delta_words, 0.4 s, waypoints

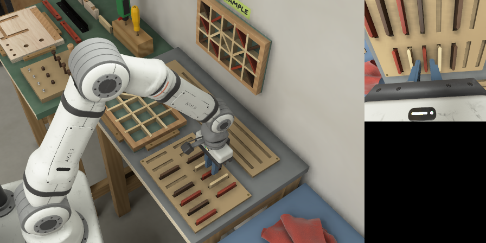R 89 1015 719, 0 100 0, -58 0 82, 20. Camera 1049, 0 75 66, 100 0 0

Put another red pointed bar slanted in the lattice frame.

R left 1 down 19 tipaway 0
